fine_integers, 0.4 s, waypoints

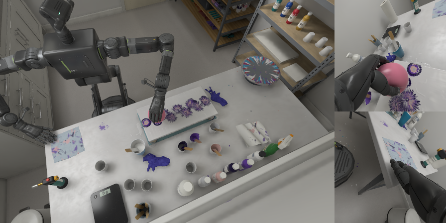R 337 -366 -14, 3 2 -100, 51 86 3, 29, tips 56 104 74, 26 143 97, 4 153 102, -17 145 98, -40 123 85. L 430 409 198, 0 0 -100, -87 49 0, 72, tips 16 -2 124, 21 -88 126, 4 -89 125, -12 -86 122, -28 -85 109. Base. Camera 890 395 1097, -46 9 -89, 19 98 0
33747,-36598,-1381,8233,30061,429,2908,5556,10412,7395,2635,14308,9728,403,15333,10161,-1736,14501,9762,-3965,12293,8519,43048,40904,19840,-15795,27117,-27,7181,1566,-175,12438,2067,-8784,12559,382,-8928,12547,-1222,-8565,12186,-2757,-8495,10909,0,0,0

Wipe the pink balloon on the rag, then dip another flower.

33367,-36812,-1781,8232,30248,5,1431,5552,10412,7398,2626,14312,9723,456,14221,11214,-1743,14487,9779,-3963,12301,8510,43097,40833,17112,-15795,27117,-25,5697,1559,-804,12528,2072,-8496,12612,393,-8751,12537,-1291,-8389,12174,-2754,-8492,10908,0,-4,0
